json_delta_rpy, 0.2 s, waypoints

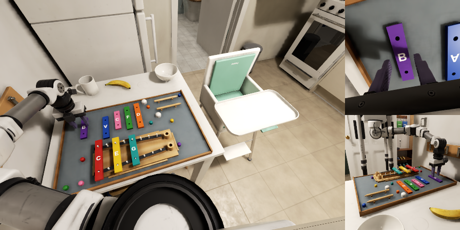R 709 364 57, -1 0 -100, 16 -99 0, 43. Base. Camera 245 -11 646, 61 -9 -79, -14 -99 0

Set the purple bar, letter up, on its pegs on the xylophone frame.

{"arm": {"position": {"x": 0.9, "y": -0.2, "z": -16.3}}, "base": {"forward": -0.1, "left": 0.0, "turn_left": 0.0}}
